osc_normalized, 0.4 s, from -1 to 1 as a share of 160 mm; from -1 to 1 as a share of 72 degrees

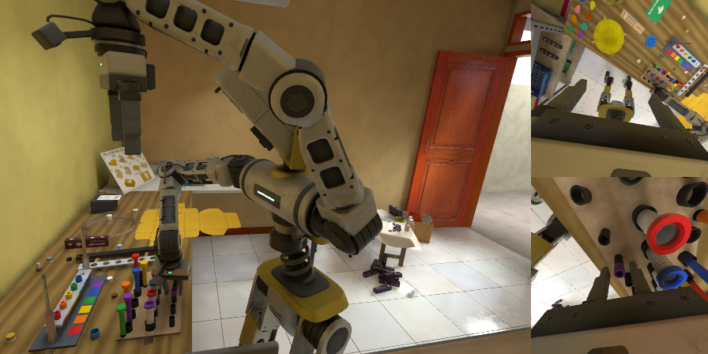R 266 -274 45, -10 -18 -98, 86 -51 0, 35. L 440 77 611, 0 0 -100, 0 -100 0, 110. Base. Camera 515 575 693, -55 -79 -27, -83 55 7

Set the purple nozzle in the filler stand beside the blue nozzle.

[0.001, -0.001, -0.003, 0.000, 0.000, 0.000, 0.84, 0.000, 0.000, 0.000, 0.000, 0.000, 0.000, -1.00, 0.000, 0.000, 0.000]
